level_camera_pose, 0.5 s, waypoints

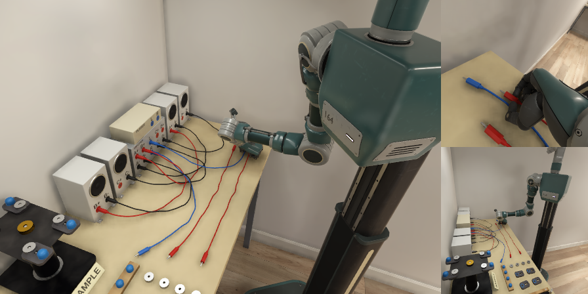R 162 779 1005, -1 91 40, 100 1 0, 5, tips 18 30 105, 19 57 108, 6 43 74, -10 40 66, -22 40 59. Base. Camera 776, 3 60 80, 100 -4 0
R541695501499591540600501500005t500500500i500500500m500500500r500500500l500500500 B500500500

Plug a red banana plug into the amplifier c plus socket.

R541695501499592540600500501000t501510497i502490494m500500497r500500497l501500498
